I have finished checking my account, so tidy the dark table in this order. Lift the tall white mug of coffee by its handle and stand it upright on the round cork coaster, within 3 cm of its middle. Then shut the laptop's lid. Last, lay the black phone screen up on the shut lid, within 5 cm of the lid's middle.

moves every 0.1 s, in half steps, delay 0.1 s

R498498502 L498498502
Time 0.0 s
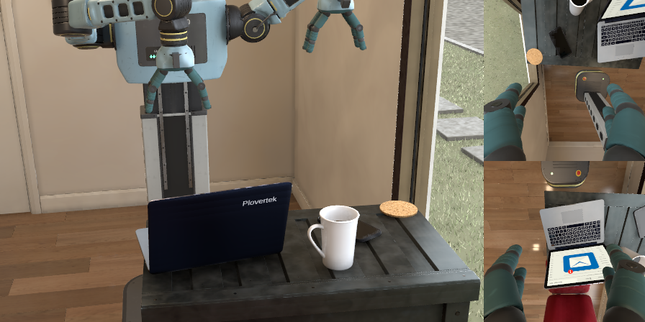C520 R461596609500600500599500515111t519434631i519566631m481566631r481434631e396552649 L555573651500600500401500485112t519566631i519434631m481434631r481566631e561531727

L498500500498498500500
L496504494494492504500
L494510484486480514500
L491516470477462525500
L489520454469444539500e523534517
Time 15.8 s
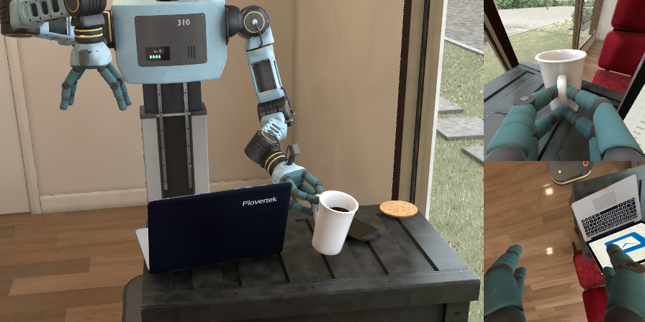C520 R417592599500600500599500489111t519434631i519566631m481566631r481434631e364552653 L538656597553539424418500443000t518502629i519494631m481495629r481504629e521635714

hold
hold
hold
hold
hold
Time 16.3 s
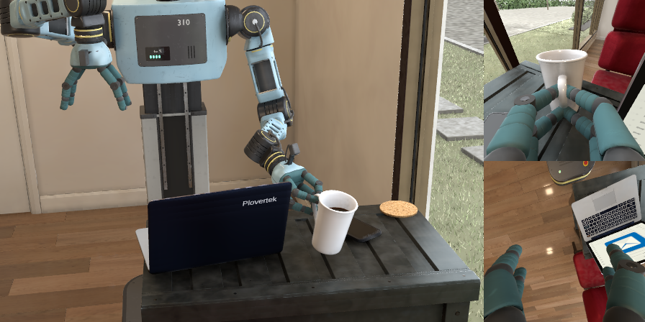C520 R417592599500600500599500489111t519434631i519566631m481566631r481434631e364552653 L538656597553539425418500443000t518501629i519494631m481495629r481504629e521635715

hold
hold
L513490520496498496500
L527486539496496496500
L546482561494492494500
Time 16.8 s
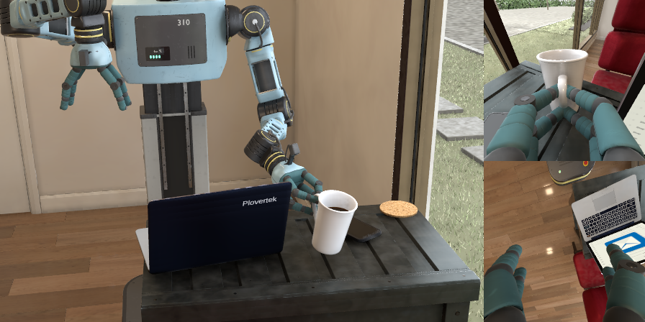C520 R417592599500600500599500489111t519434631i519566631m481566631r481434631e364552653 L538655597553539425418500443000t518502629i519494631m481495629r481504629e521635715

L556478574494490492500
L561476580492490492500
L563478584492490492500e510502574
L565480584492490492500e506500576
L567482586494488490500e492500576
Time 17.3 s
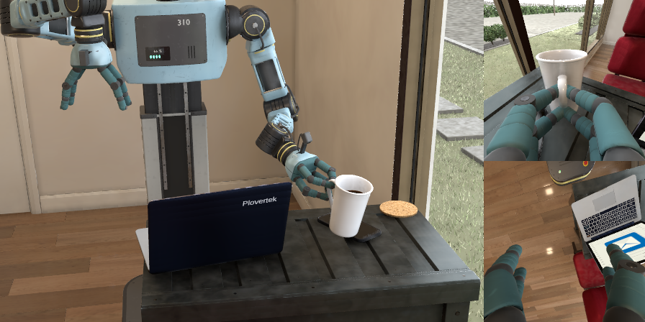C520 R417592599500600500599500489111t519434631i519566631m481566631r481434631e364552653 L549652612558535427421501438000t518502629i519494631m481495629r481504629e526636729

L567484588494488490500e486500574
L567490588494488490500e472500573
L567498588494490492500e460500569
L567502588494490492500e446500562
L567506588494490492500e438500556
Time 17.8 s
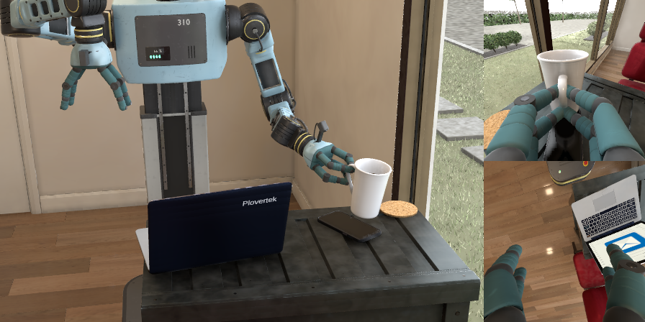C520 R417592599500600500599500489111t519434631i519566631m481566631r481434631e364552653 L564650630565530430426502433000t518502629i519495631m481495629r481504629e523635745

L565510588494490492500e442498550
L565516588494490492500e441496540
L565518586494490492500e439496530
L563520584496492492500e439498520
L561520580496492494500e442498510
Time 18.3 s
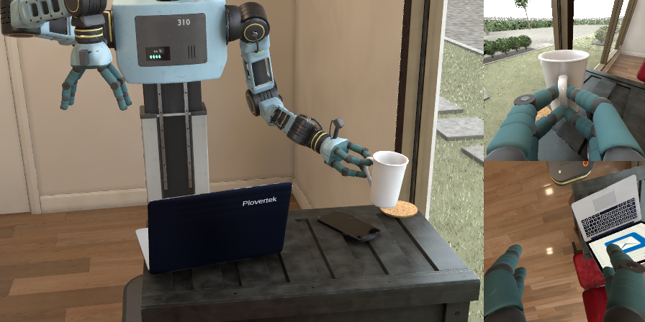C520 R417592599500600500599500489111t519434631i519566631m481566631r481434631e364552653 L578653648570525433431503428000t518502629i519495631m481495629r481504629e512634756

L550524570496494494500e446502498
L540526555496494494500e452504488
L523530535e457508477
L511530518e463510469
L502528506e467510467
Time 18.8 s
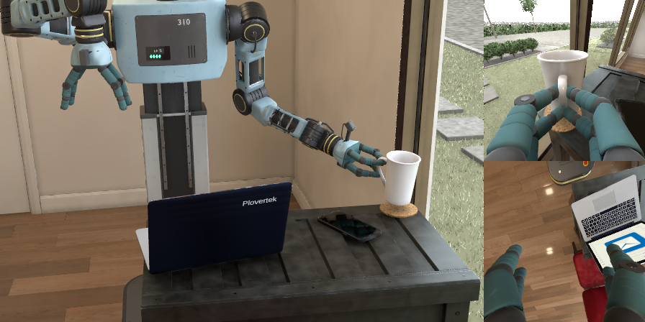C520 R417592599500600500599500489111t519434631i519566631m481566631r481434631e364552653 L589659662573522436433504425000t518502629i519495631m481495629r481504629e503634758

L498524502e471510467
L496514502e477506475
Le485504482
hold
hold
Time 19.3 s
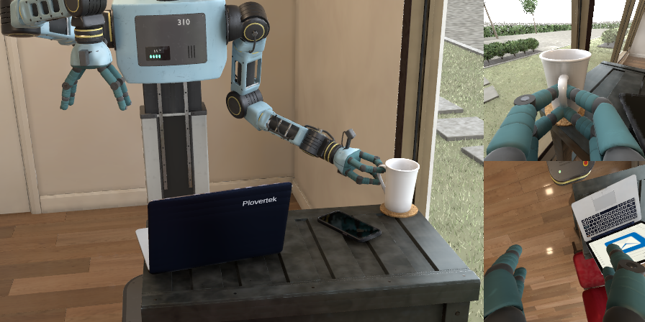C520 R417592599500600500599500489111t519434631i519566631m481566631r481434631e364552653 L589665662574522436434504425000t518502629i519494631m481495629r481504629e498635753

hold
L500498500t501489493i500523485m500521488r500480488
Lt500499499i500508496m500505498r500495498
Lt500511502i500492500m500491502r500510502
Lt500518502i500479500m500479502r500521502
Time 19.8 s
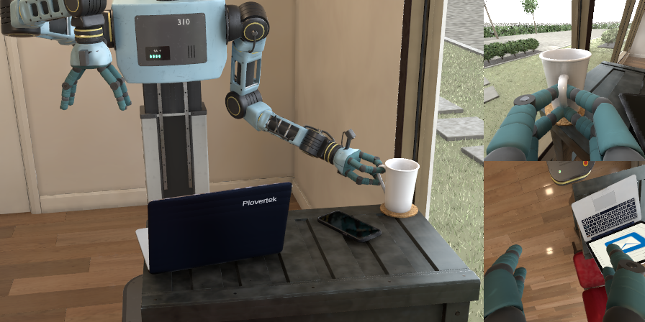C520 R417592599500600500599500489111t519434631i519566631m481566631r481434631e364552653 L589665662574521436434504425000t518502628i519495630m481495629r481504629e498636753

Lt500522502i500477500
Lt500514501i500486500m500487501r500515501
Lt500506500i500495500m500496500r500506500
Li500501500r500501500
Li500501500
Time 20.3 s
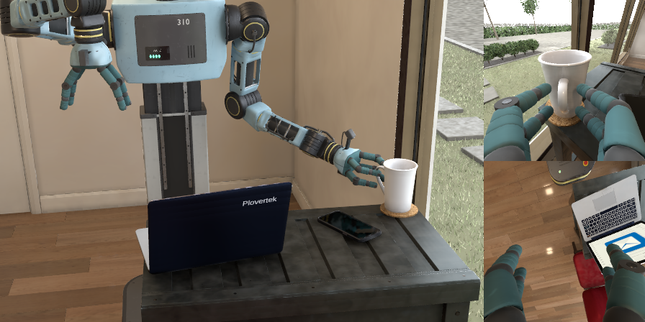C520 R417592599500600500599500489111t519434631i519566631m481566631r481434631e364552653 L589665662574521436434504425033t518524631i519475631m481476631r481525631e498636752

hold
hold
L479494521t500513500i500488500m500487500r500512500
L455486535t500525500i500476500m500475500r500524500
L429470536504506496500t500531500i500468500m500468500r500532500
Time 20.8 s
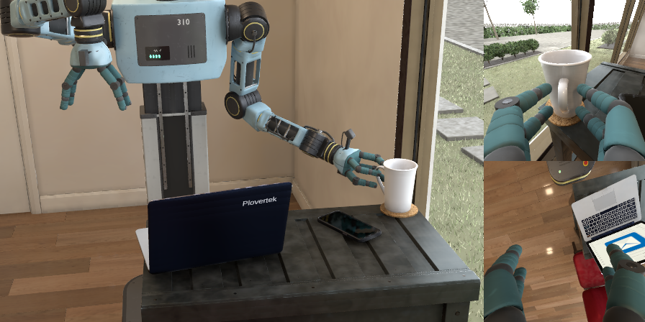C520 R417592599500600500599500489111t519434631i519566631m481566631r481434631e364552653 L588664663574521436434504425037t518527631i519474631m481474631r481526631e497636753

L416452517510512492500e474468565
L415436479518520485500
L418428445523526483500
L422426422527530481500
L421424416529532481500
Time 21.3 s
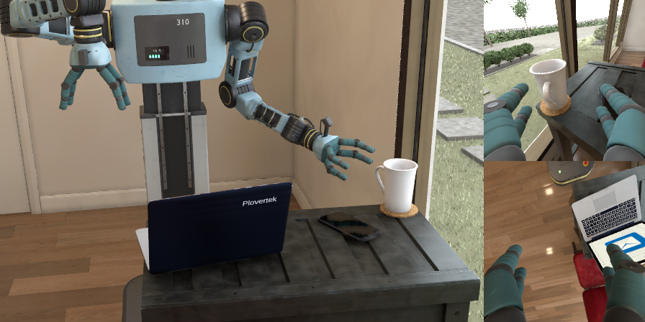C520 R417592599500600500599500489111t519434631i519566631m481566631r481434631e364552653 L572654663569522431428515432099t518557631i519443631m481443631r481557631e495630765

L421424414531532479500e628500490
L419422414531534479500
L419422414531534479500
L421424414531534479500
L421426414531534479500e591512397
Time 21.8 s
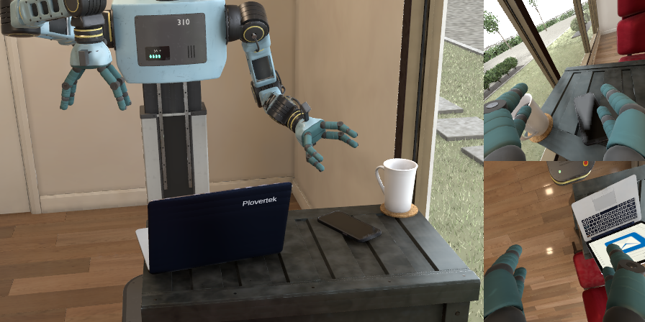C520 R417592599500600500599500489111t519434631i519566631m481566631r481434631e364552653 L555639644557529423419539455100t518558631i519442631m481442631r481558631e519630763

L421430414529534479500e578508379
L421436414529534481500e562504368
L421444412531532481500
L421452412531532481500
L421460412531534479500
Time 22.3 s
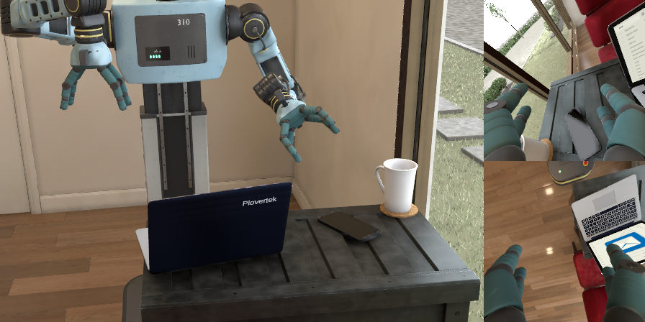C520 R417592599500600500599500489111t519434631i519566631m481566631r481434631e364552653 L539625626543540419420558485100t518558631i519442631m481442631r481558631e534633738

L421470412529534479500
L421478412529534479500
L421486410529534481500
L421494410529534481500
L421502410531534481500
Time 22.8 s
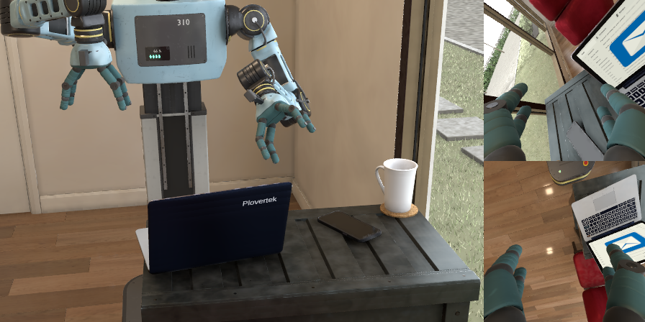C520 R417592599500600500599500489111t519434631i519566631m481566631r481434631e364552653 L522620607532553421430569518100t518558631i519442631m481442631r481558631e533629710

L421506412529532481500e463450395
L419510412529532481500
L419512412529532481500
L419512410529534481500
L419512410529534481500
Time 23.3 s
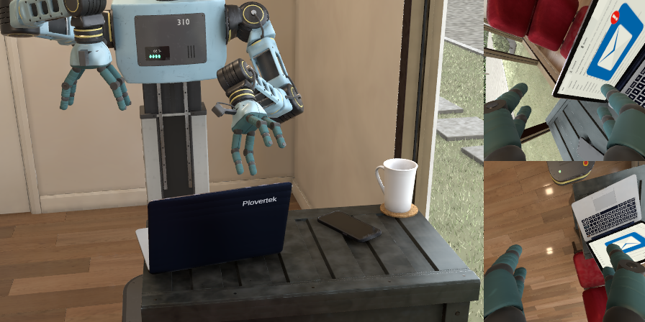C520 R417592599500600500599500489111t519434631i519566631m481566631r481434631e364552653 L505622588523566429448571548100t518558631i519442631m481442631r481558631e524619688

L421512412529532481500
L425510418527530483500
L438508434522526485500
L450504452516520490500
L471502473510512494500
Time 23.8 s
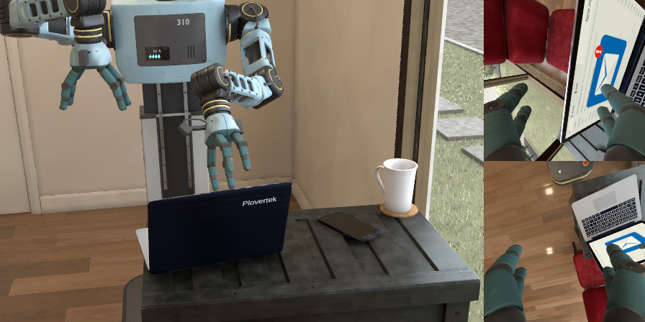C520 R417592599500600500599500489111t519434631i519566631m481566631r481434631e364552653 L489626569519578440471563572100t518558631i519442631m481442631r481558631e509602671

L486500488504506498500
hold
hold
hold
hold
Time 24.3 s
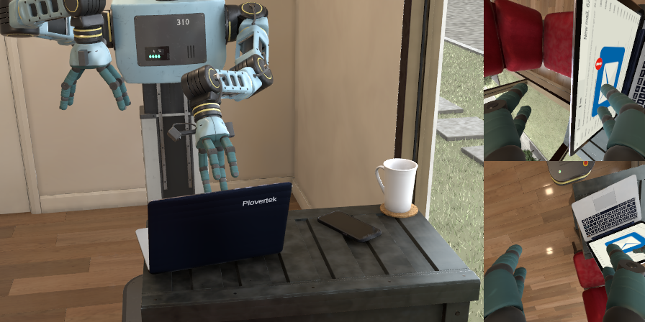C520 R417592599500600500599500489111t519434631i519566631m481566631r481434631e364552653 L486626565518580442477560576100t518558631i519442631m481442631r481558631e503595668

hold
L502498504
hold
hold
L502498504
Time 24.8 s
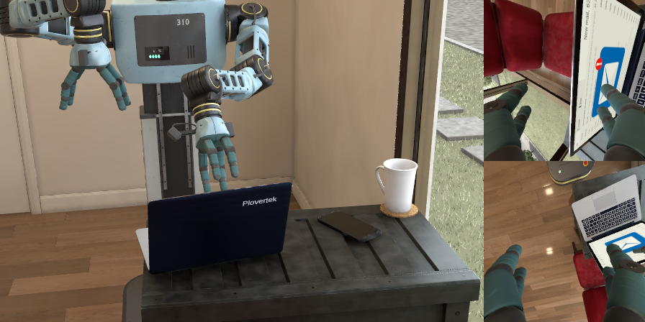C520 R417592599500600500599500489111t519434631i519566631m481566631r481434631e364552653 L486626565518580442477561576100t518558631i519442631m481442631r481558631e504595668

hold
hold
L502520506t500488500i500512500m500512500r500488500
L500540508
L500558508t500488500i500512500m500511500r500488500
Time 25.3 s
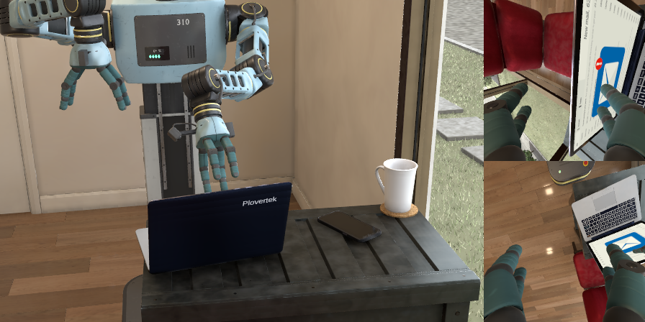C520 R417592599500600500599500489111t519434631i519566631m481566631r481434631e364552653 L486627566518580442477561576095t518555631i519444631m481444631r481556631e504596668

L500562508t500488500i500512500m500511500r500488500
L498560508t500488500i500512500m500512500r500488500
L498552508t500488500i500512500m500511500r500488500
L500534506t500488500i500512500m500512500r500488500
Lt500495500i500512500m500512500r500488500
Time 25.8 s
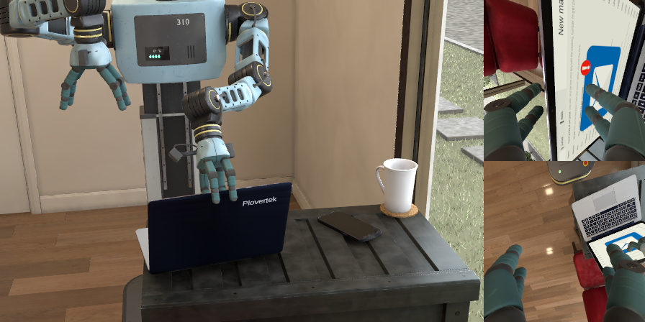C520 R417592599500600500599500489111t519434631i519566631m481566631r481434631e364552653 L485640567518580442477560576056t518535631i519463631m481462631r481537631e503600670

L502504504t500495500i500505500m500505500r500495500
Lt501500500i500505500m500506500r500495500
Lt500495499i500507498m500507498r500493498
L502498504t500494499i500509498m500510498r500490498
L499496516492500498500t500493499i500509498r500490498
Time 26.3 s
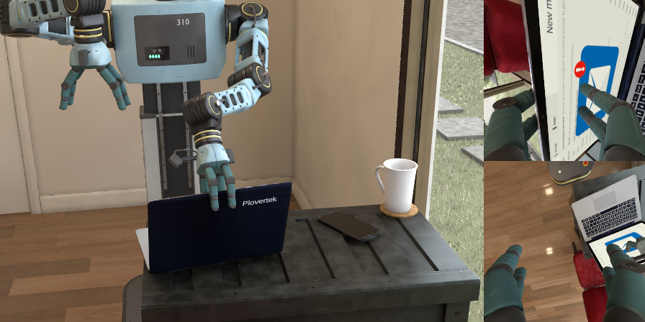C520 R417592599500600500599500489111t519434631i519566631m481566631r481434631e364552653 L485642567518580442477560576039t519528631i519473631m481473631r481528631e503601671

L495494528484500495500t500493499i500509498m500509498r500490498
L489492544474500493500t500493498i500511497m500510497r500489497
L488492554466500491500t500492498i500512497m500512497r500488497
L486494560462500489500i500513497m500513497r500487497e546570553
L486498560462500489500t500492498i500513497m500513497r500487497
